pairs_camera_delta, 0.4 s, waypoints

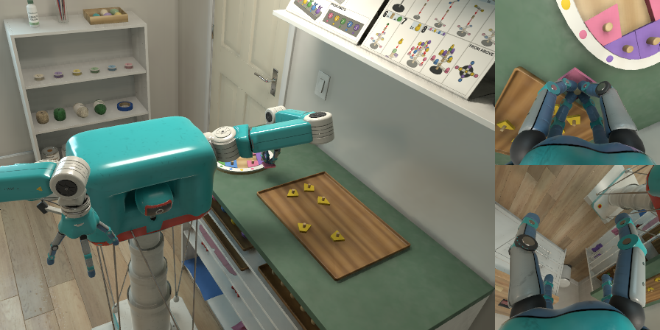R -382 200 1010, -9 82 57, 87 -22 44, 126, tips 0 -73 123, 72 0 123, 0 72 123, -72 0 123. L 92 -20 1808, -10 81 58, -46 -55 70, 6, tips 0 10 123, 10 0 122, 0 -10 123, -10 0 123. Base. Camera 1094, 9 -82 -57

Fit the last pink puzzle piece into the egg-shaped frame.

R: position x=+0 y=+0 z=+0 rotation rx=-0.1 ry=+0.0 rz=+0.0 index index_x=+0 index_y=+0 index_z=+0 middle middle_x=+0 middle_y=+0 middle_z=+0 ring ring_x=+0 ring_y=+0 ring_z=+0 | L: position x=-50 y=-45 z=+77 rotation rx=-1.5 ry=+12.2 rz=+8.4 grip=-6 thumb thumb_x=+0 thumb_y=-12 thumb_z=-7 index index_x=-17 index_y=+0 index_z=-10 middle middle_x=+0 middle_y=+19 middle_z=-12 ring ring_x=+17 ring_y=+0 ring_z=-10 | base forward=+0 left=+0 turn_left=+0.0
